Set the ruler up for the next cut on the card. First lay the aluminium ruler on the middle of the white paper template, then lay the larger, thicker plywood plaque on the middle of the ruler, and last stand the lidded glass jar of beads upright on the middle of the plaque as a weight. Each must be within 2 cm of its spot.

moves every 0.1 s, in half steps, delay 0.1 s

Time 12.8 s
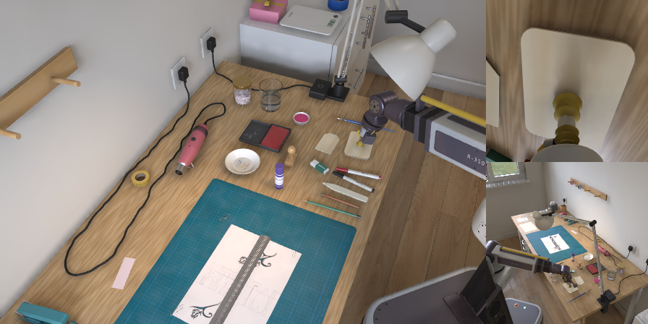C547 R583764512481598510598520498000e605711487

hold
R500502500497500495500
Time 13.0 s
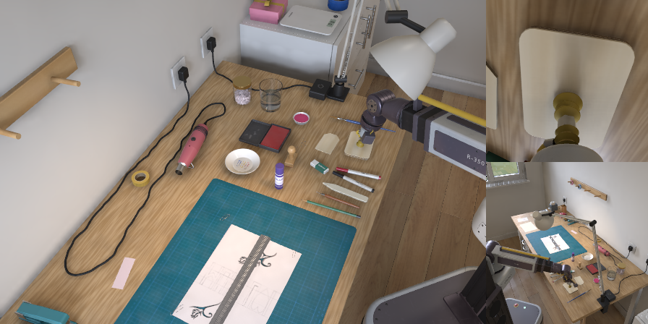C547 R583764512487599507599513498000e602710488

hold
hold
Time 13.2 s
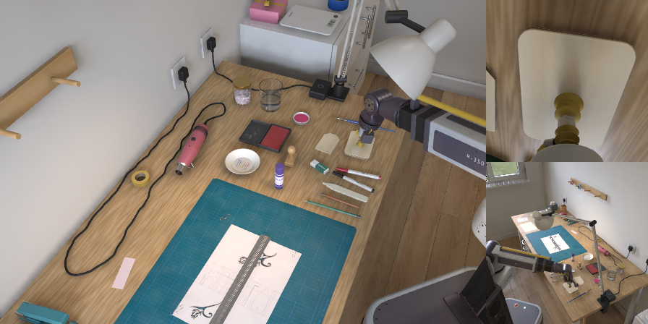C547 R583764512488599506599512498000e602710489

R496478493
R486456485502500503500
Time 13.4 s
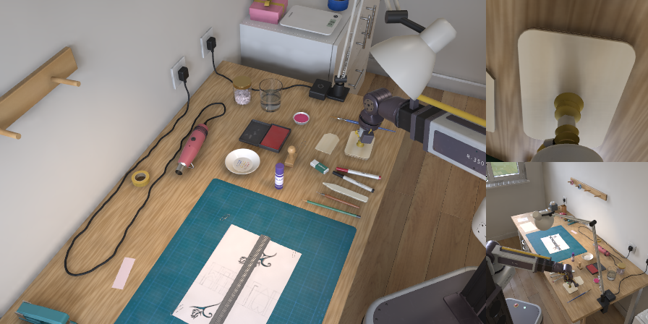C547 R583764512488599506599512498000e602710489

R465444463503500508500
R445450442505500511500
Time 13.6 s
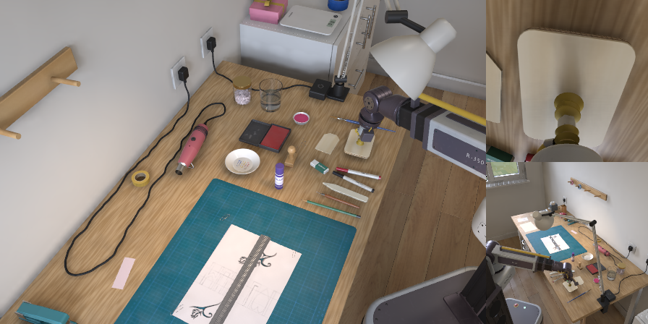C547 R582760511488599507599512498000e601707487

R432464425505500516500
R425478417507502519500
